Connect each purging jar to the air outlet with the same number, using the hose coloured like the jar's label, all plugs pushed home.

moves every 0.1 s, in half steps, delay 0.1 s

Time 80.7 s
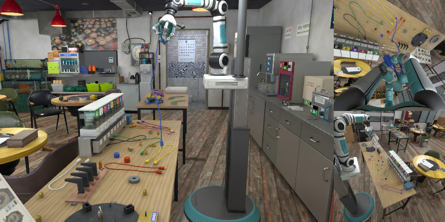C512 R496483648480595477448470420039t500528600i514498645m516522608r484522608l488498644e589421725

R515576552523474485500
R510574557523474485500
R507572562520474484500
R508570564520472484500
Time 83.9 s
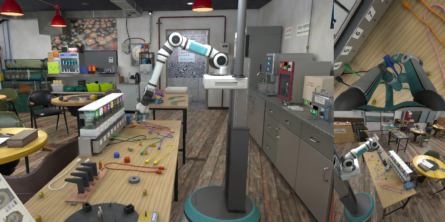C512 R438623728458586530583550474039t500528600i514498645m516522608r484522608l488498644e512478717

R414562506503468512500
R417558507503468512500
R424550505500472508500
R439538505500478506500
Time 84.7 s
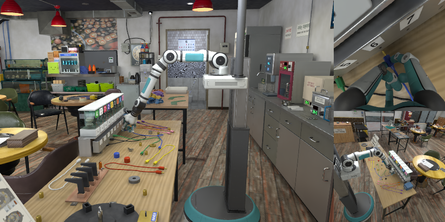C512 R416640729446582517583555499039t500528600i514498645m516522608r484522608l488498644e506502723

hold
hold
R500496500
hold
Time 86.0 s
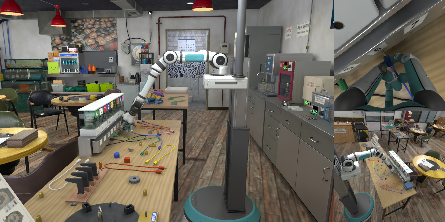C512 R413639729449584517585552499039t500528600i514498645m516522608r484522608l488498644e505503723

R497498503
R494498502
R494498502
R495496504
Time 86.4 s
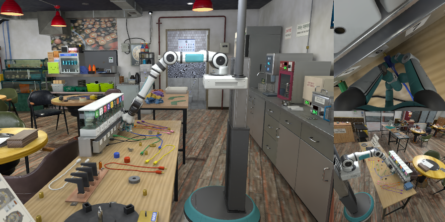C512 R412639729449584517585552499039t500528600i515500645m516522608r484522608l488500643e505504723

R495496504
hold
hold
R494498502
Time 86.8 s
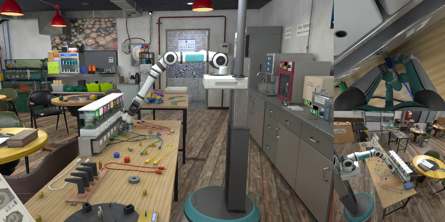C512 R411639730449584517585552499039t500528600i515501644m516522608r484522608l489501643e505505723

R492498500
R490496501
R488496501
R488496501
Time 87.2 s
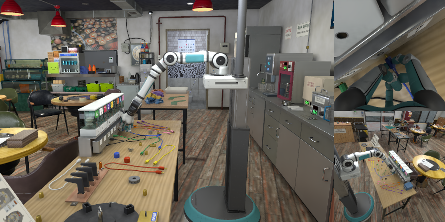C512 R411639729449584517585552499039t500528600i515503644m516522608r484522608l489503642e505506723

R486494502
hold
R495498504
hold
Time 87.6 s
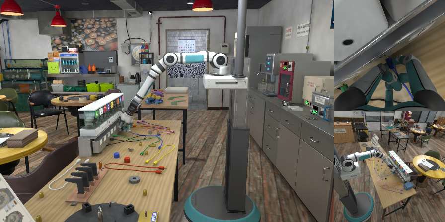C512 R409639729449584517585552499039t500528600i515504644m516522608r484522608l489504642e505507723

hold
Ri509497500l491497500
hold
Ri509497500
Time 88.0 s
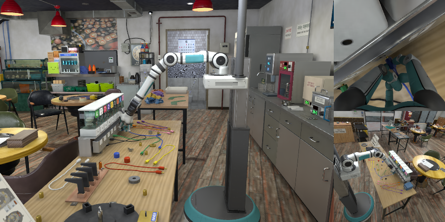C512 R409639729449584517585552499039t500528600i516504643m516522608r484522608l489504641e505507723

Ri508496500l490496501
Ri500495502l495494503
Ri497494503l499494504
Ri494496502l504496503
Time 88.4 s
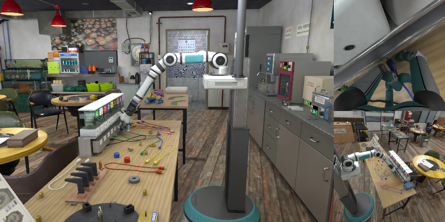C512 R408639730449584517585552499039t500528600i525499644m516522608r484522608l478499642e505507723

Ri496497501l503498503
hold
Ri499499501
Rl501499501
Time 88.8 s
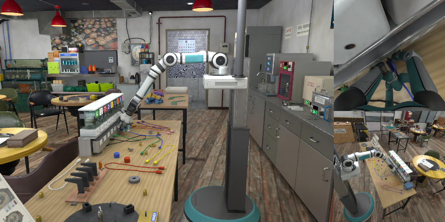C512 R408639730449584517585552499039t500528600i520494647m516522608r484522608l481495647e505507723

Ri499500500l501498501
Rl501497500
Rl501496500
Rl500496499
R505498503
Rl499496499
Rl498497500
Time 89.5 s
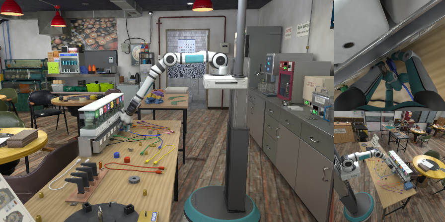C512 R409639730449584517585552499039t500528600i519494647m516522608r484522608l481493646e505507723

Rl497498501
Rl497500502
R508478500500506500500l497501503
R520446498500516500500l498503503
R528422496498524499500l501502501
R530418496497528497500l502501499
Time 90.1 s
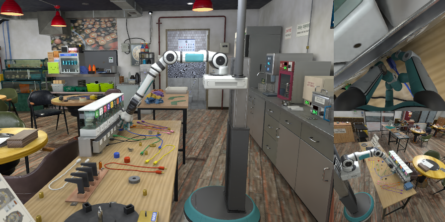C512 R410634729450584520585552494039t500528600i519494647m516522608r484522608l478493648e506501722

R526436497496532495500l502499498
R516462498496536495500
R510482497495538497500l501499499
R506486498496538499500
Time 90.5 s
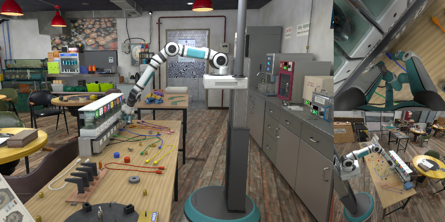C512 R415620729459586530581549469039t500528600i519494647m516522608r484522608l480494647e508489718

R506484500496538499500
R508484500494538500500
R508484498494536500500
R506486498494536500500
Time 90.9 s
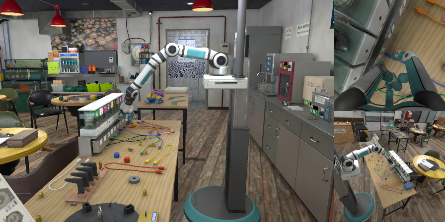C512 R416617728468587536571548448039t500528600i519494647m516522608r484522608l481493646e508490716

R506486498494538502500
R506486500492538502500
R506484500492536502500
R506484500492536502500
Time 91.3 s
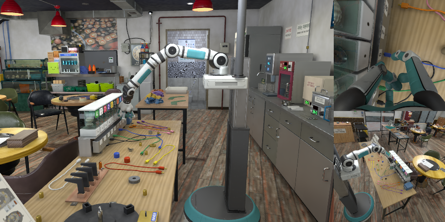C512 R417615728478589539553545428039t500528600i519494647m516522608r484522608l481493646e508492715

R508484498490536503500
R508486498490536503500
R508486498490536503500
R508486498490538503500
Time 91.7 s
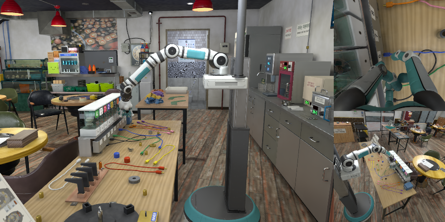C512 R419612727488592538526540412039t500528600i519494647m516522608r484522608l481493646e508493716

R510488497488538503500
R510488497489536505500
R510488497489536505500
R512488497489536505500
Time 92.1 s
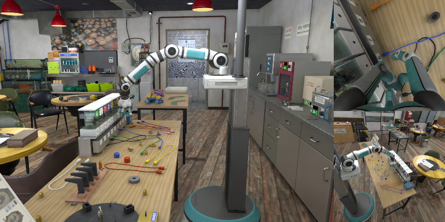C512 R421610726495594533499533406039t500528600i519494647m516522608r484522608l481493646e508492717

R511490495489536505500
R511490495489534505500
R511492495488536503500
R512492497488536501500
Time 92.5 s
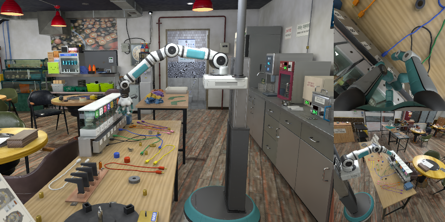C512 R423608724499597525472524407039t500528600i519494647m516522608r484522608l481493646e508490719

R513494494490536501500
R513494494490536501500
R513494494490536501500
R513494494492536500500
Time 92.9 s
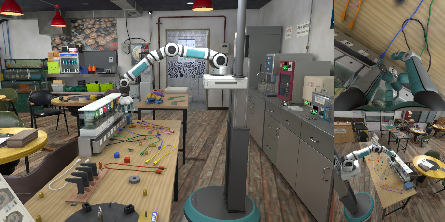C512 R425607722504598518450518415039t500528600i519494647m516522608r484522608l481493646e508490720

R513494494492538500500
R513494494492538500500
R513496494492536502500
R513496494492536502500
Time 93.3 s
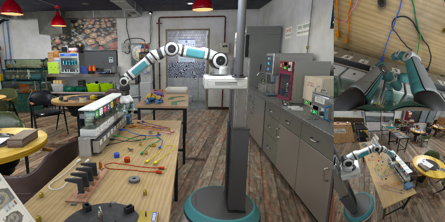C512 R427606720508599511428513432039t500528600i519494647m516522608r484522608l481493646e508489721

R513496494492538502500
R515498494494538502500
R515498494496536501500
R513498494496536501500
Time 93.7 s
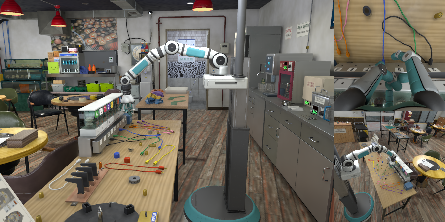C512 R430606718508600503410509458039t500528600i519494647m516522608r484522608l481493646e509485723

R513498494496538501500
R515498494497538503500
R515498494499538502500
R515498494499538502500
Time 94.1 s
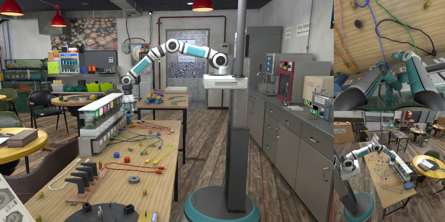C512 R432606716507600498401506485039t500528600i519494647m516522608r484522608l481493646e510482723

R512500492499538502500
R512498492501538502500
R513500494501536502500
R515500494501536502500
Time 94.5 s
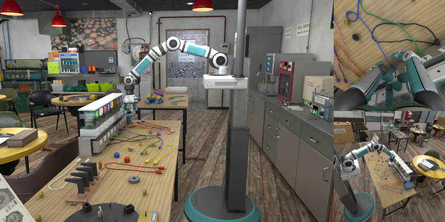C512 R435607714505600497401505515039t500528600i519494647m516522608r484522608l481493646e511479722

R514500492502538501500
R514500492502538501500
R514502492503536503500
R512502492503536503500
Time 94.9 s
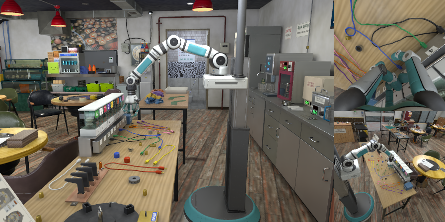C512 R437607712503600497408504539039t500528600i519494647m516522608r484522608l481493646e512477721

R516506491503532503500
R523516485503524503500
R525534485502512501500
R520554488500504500500
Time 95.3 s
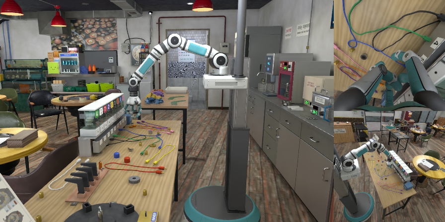C512 R440610710500600499420500560039t500528600i519494647m516522608r484522608l481493646e513475719

R513550494
R506524498
R502502501
hold
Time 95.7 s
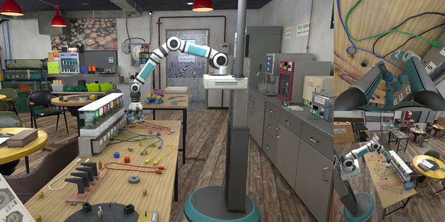C512 R443619708500600500421500561039t500528600i519494647m516522608r484522608l481493646e511480717

hold
Rt500497506i505498502m501501504r499501504l495499502
Rt500478530i525491507m506508521r494508521l474492507
Rt500437550i561480502m520527537r480527537l439480502
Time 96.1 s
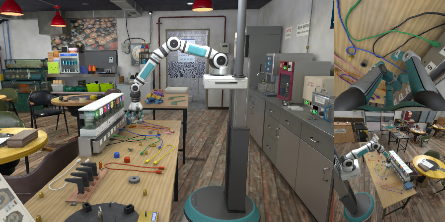C512 R443619708500600500421500561039t500526604i522493648m516523610r484523611l478493647e511480717

Rt500403542i577475488m529540534r471540534l423475488
Rt500412518i569478476m531542517r470542517l431478476
Rt500440498m520527503
Rt500471493m510513498r491513498
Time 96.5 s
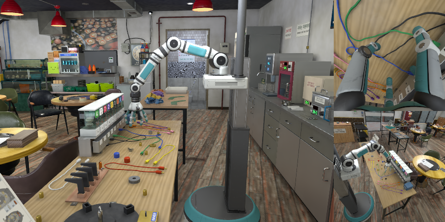C512 R443619708500600500421500561138t500429652i601468639m547565648r453565648l399467639e511480717

Ri507497494
hold
Rt500504500m498497500r502497500l499499499
R501498502t500508500m495494500r504494500
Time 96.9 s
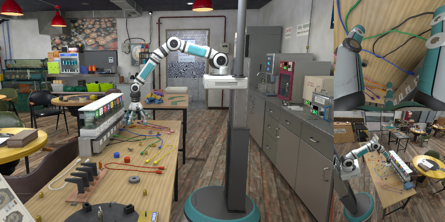C512 R443619708500600500421500561158t500411647i613463629m552572647r448572647l388464630e511480717

R499498502500502500500t500511500m494492500r506492500
Rt500510500m494491500r506491500
R501498502t500508500m494491500r506491500
R500500500t500506500m494491500r506491500
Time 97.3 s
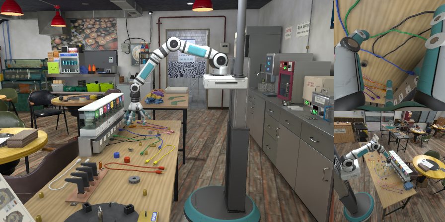C512 R442619708500600500421500562138t500423647i613463629m545562647r455562647l387463629e511481717

R500502500t500505500m493491500r506491500
R499502502t500506500m493491500r507491500
R499502502t500507500m493491500r507491500
R499502502t500507500m493491500r507491500
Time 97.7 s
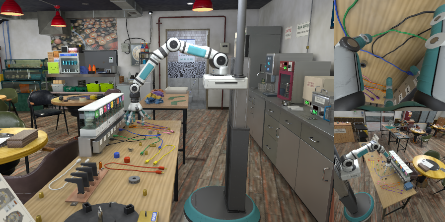C512 R441620708500600500421500562113t500431647i613463629m537550647r463550647l387463629e510482717

R499502502t500508500m493490500r507491500
R499502502t500508500m493490500r507491500
R499502502t500509499m493490499r507490499
R498504501t500508500m493490495r507490496
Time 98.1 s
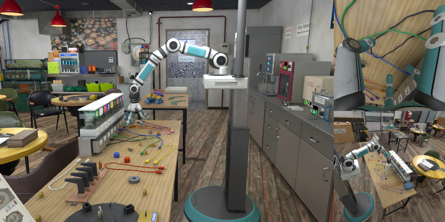C512 R441621708500600500421500562091t500440647i613463629m529540647r470541647l387463629e510483717

R496504501t500509500m493491491r507490492
R496504501t500509500m494491489r506491489
R497504503t500510498m494492490r506492489
R497504503t500511494m494492494r506492493
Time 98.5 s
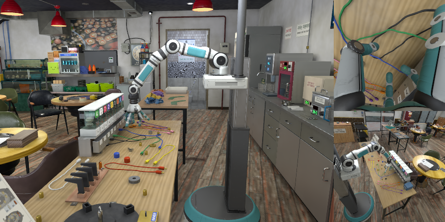C512 R439622708500600500421500562061t500453646i613463629m520527635r480528636l387463629e509485717

R497504503t500511491m494491497r506492497
R496504501t500511489m494491499r506491499
R496504501t500510491m493491500r506491500
R496506501t500510495m497496500r503496500
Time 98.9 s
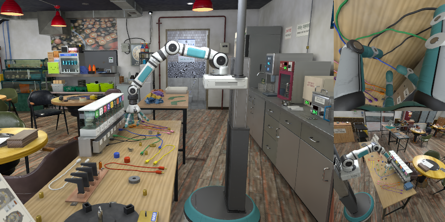C512 R438623708500600500421500562038t500466636i613463629m514519633r486519633l387463629e509487718

R497506503t500509498m497496500r503496500
R495506504t500507500r502497500
R494504502t500506500m498498500r502497500
R496506501t500506500
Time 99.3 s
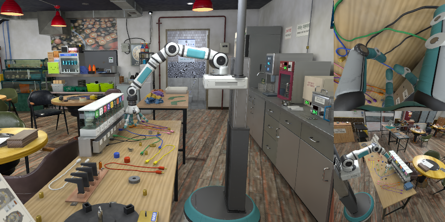C512 R437625708500600500421500562023t500476633i613463629m510514633r489514633l387463629e508489718

R496506501t500506500
R494506502t500505500
R495506504t500503498i499501501m498497498r502497498l501501501
R495506504t500502500i500501500m500499500r500500499l500501500
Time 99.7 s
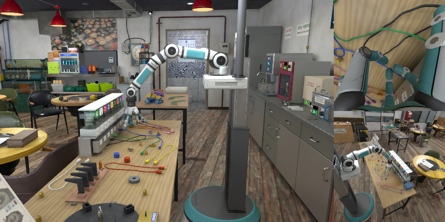C512 R435627708500600500421500562016t500483633i612463629m509513633r491513633l388463629e507493718

R494508502m501500500l499500500
R494508502i501500499m501501501r499501501
R494506502
R494506502
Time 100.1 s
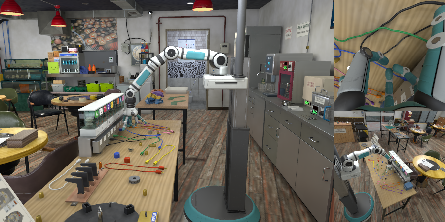C512 R433629708500600500421500562016t500484633i612464629m510513633r490513632l387463629e507495718

R492508502
R492508502
R494508502
R494508502
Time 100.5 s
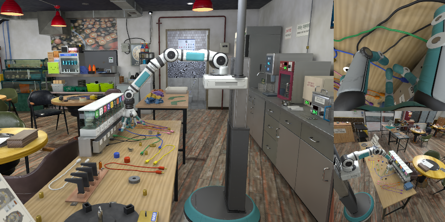C512 R431631708500600500421500562016t500484633i613464629m510513633r490513633l388464630e506499718

R492506502
R494508502
R494510502
R492508502
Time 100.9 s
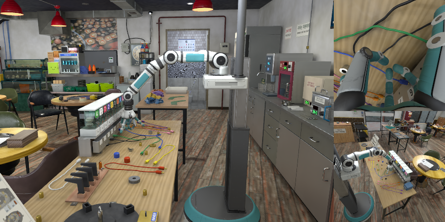C512 R429634708500600500421500562016t500484633i613464629m510513633r490513633l388464630e506503718

R492508502
R492508502
R497506503
R501502502
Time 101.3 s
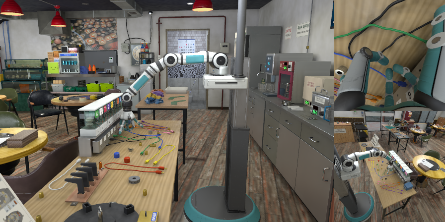C512 R427636708500600500421500562016t500484633i613464629m510513633r490513633l388464630e506508718

hold
hold
hold
R514522492501498502500
R526544482
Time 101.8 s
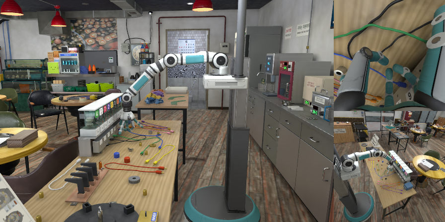C512 R428638708500600500421500561016t500484633i613464629m510513633r490513633l388464630e506509718

R523550485
R510544497
R502536501500500500500
R501526502
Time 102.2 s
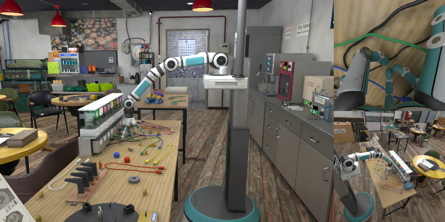C512 R431648706500600500421500561016t500484633i613464629m510513633r490513633l388464630e506515716

R502516501
R502512501
R502506501l499499499
hold
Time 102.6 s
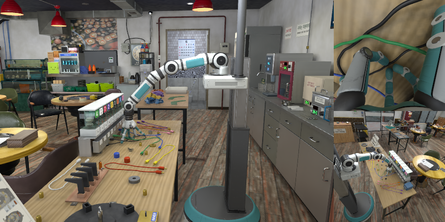C512 R430651706500600501421500561016t500484633i613464629m510513633r490513633l387464629e507521716

hold
hold
Rl501500500
hold
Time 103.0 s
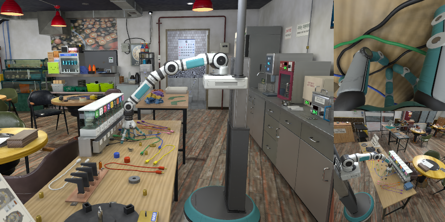C512 R430651706501600501421500561016t500484633i613464629m510513633r490513633l386463628e507522716

Rl502500501
Rt500502500m499499500r501499500
Rt500505500m497496500r503496500l501500502
Rt500505500
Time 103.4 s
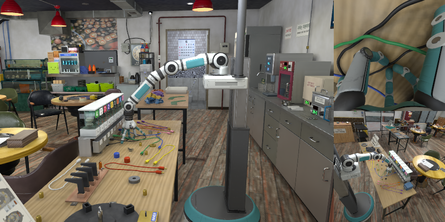C512 R430651706501600501421500561015t500485633i613464629m509512633r491513633l386463627e507522716

Rt500505500m497496500r503496500
Rt500505500m497496500r504496500
Rt500505500m496496500r504496500
Rt500505500m496495501r504495501
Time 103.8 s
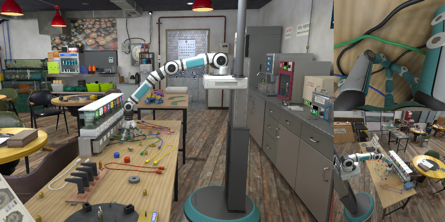C512 R430651706500600501421500561004t500491633i613464629m507508634r493508634l386463628e507522716

Rt500506499m495494501r505494501
Rt500502498m495496499r506493499
Rt500504496m496497497r504496497
Rt500508493i498500502m494495495r505495495l503501502
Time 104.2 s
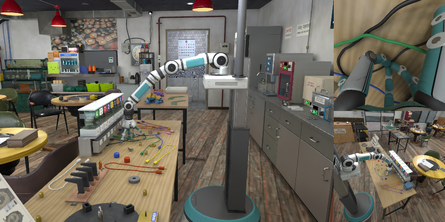C512 R430651706500600500421499561000t500490636i613464629m506505636r494505636l386463628e507521716

Rt500510492i495501504m493494494r506494494l506502505
Rt500511492i494502505m493493494
Ri494502505r507493494l506502505
Ri494502505l506502505
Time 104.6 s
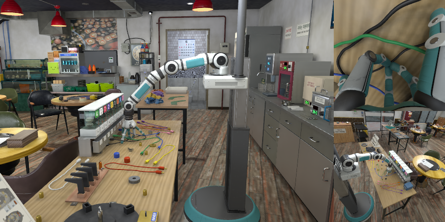C512 R430651706500600501421499561000t500491636i607465634m506505636r494505636l389464630e507521716

Ri494502505l506502505
Ri494502504l506502505
Ri494502504l506502505
Ri494502504
